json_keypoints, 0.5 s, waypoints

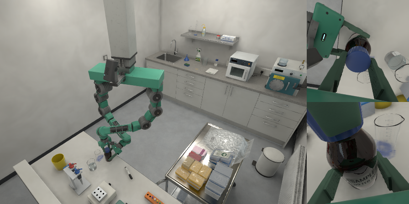R 283 -152 39, 71 -56 -43, -62 -79 0, 69. L 275 -149 131, 0 0 -100, 91 -41 0, 45. Base. Camera 1205 573 1437, -79 -23 -57, -27 96 -1
{"right": {"points": [197.6, -85.6, 90.1, 310.1, -117.6, 38.5, 255.6, -187.4, 38.6]}, "left": {"points": [275.5, -148.8, 251.4, 304.6, -162.0, 131.3, 245.4, -135.1, 131.6]}, "base": [0.0, 0.0, 0.000]}

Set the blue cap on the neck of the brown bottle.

{"right": {"points": [197.1, -85.3, 89.8, 306.9, -121.0, 38.4, 258.3, -183.3, 38.7]}, "left": {"points": [276.1, -148.2, 250.1, 281.6, -175.5, 130.1, 271.3, -120.5, 130.1]}, "base": [0.0, -0.2, 0.000]}
